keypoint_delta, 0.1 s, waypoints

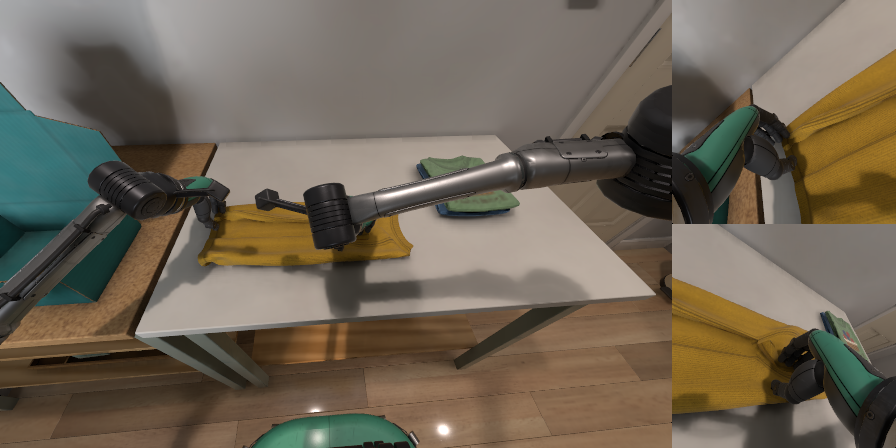R 22 391 312, 3 100 8, 34 -9 94, 30, tips 15 24 124, 21 69 126, 4 69 125, -12 70 121, -28 72 109. L -258 395 368, 0 99 11, 6 11 -99, 30, tips 15 -24 124, 21 -69 125, 4 -70 125, -12 -70 121, -28 -72 109. Base. Camera 422, 1 75 66, 100 -1 0

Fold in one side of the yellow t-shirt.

R501499503492496475495505484t500499500i500501500m500500500r500500500l500500500 L501498502499498477500506487t500500500i500499500m500500500r500500500l500500500 B500500500
